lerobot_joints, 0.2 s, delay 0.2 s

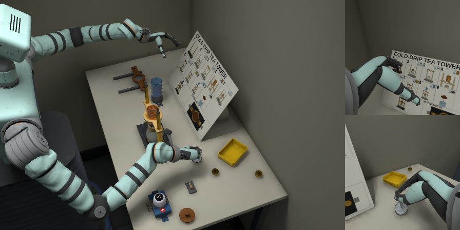R joints 31 32 -20 93 21 -58 117, 642 -223 840, 56 54 -62, 70 -72 0, 1, tips 12 29 105, 13 48 105, 6 37 56. L joints 61 49 -32 95 56 -74 122, 678 174 1039, 45 -62 -64, -81 -59 0, 81, tips 13 11 103, 18 -89 104, 3 -89 105. Torso joints 222. Base. Camera 272 -1002 2012, 22 63 -75, 94 -34 -1
{"right_j1.pos": 31.2, "right_j2.pos": 32.0, "right_j3.pos": -20.1, "right_j4.pos": 93.1, "right_j5.pos": 20.7, "right_j6.pos": -58.1, "right_j7.pos": 117.2, "right_grip.pos": 1, "right_thumb_x.pos": 12.5, "right_thumb_y.pos": 28.7, "right_thumb_z.pos": 104.5, "right_index_x.pos": 13.4, "right_index_y.pos": 47.7, "right_index_z.pos": 105.2, "right_middle_x.pos": 5.5, "right_middle_y.pos": 37.0, "right_middle_z.pos": 55.8, "left_j1.pos": 61.0, "left_j2.pos": 48.7, "left_j3.pos": -32.0, "left_j4.pos": 95.3, "left_j5.pos": 55.9, "left_j6.pos": -74.3, "left_j7.pos": 122.1, "left_grip.pos": 100, "left_thumb_x.pos": 12.9, "left_thumb_y.pos": 11.0, "left_thumb_z.pos": 103.1, "left_index_x.pos": 17.9, "left_index_y.pos": -89.4, "left_index_z.pos": 104.0, "left_middle_x.pos": 3.1, "left_middle_y.pos": -89.3, "left_middle_z.pos": 104.8, "t1.pos": 222.1, "forward.pos": 0.0, "left.pos": 0.0, "turn_left.pos": 0.0}

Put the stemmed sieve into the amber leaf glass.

{"right_j1.pos": 35.5, "right_j2.pos": 34.7, "right_j3.pos": -17.2, "right_j4.pos": 101.7, "right_j5.pos": 31.1, "right_j6.pos": -72.6, "right_j7.pos": 119.6, "right_grip.pos": 0, "right_thumb_x.pos": 13.0, "right_thumb_y.pos": 36.6, "right_thumb_z.pos": 101.8, "right_index_x.pos": 14.3, "right_index_y.pos": 40.2, "right_index_z.pos": 102.8, "right_middle_x.pos": 5.5, "right_middle_y.pos": 37.0, "right_middle_z.pos": 54.9, "left_j1.pos": 61.0, "left_j2.pos": 48.8, "left_j3.pos": -32.0, "left_j4.pos": 95.3, "left_j5.pos": 56.0, "left_j6.pos": -74.4, "left_j7.pos": 122.1, "left_grip.pos": 100, "left_thumb_x.pos": 13.0, "left_thumb_y.pos": 11.0, "left_thumb_z.pos": 103.2, "left_index_x.pos": 18.0, "left_index_y.pos": -89.4, "left_index_z.pos": 104.0, "left_middle_x.pos": 3.1, "left_middle_y.pos": -89.3, "left_middle_z.pos": 104.8, "t1.pos": 221.7, "forward.pos": 0.1, "left.pos": -0.1, "turn_left.pos": 0.0}
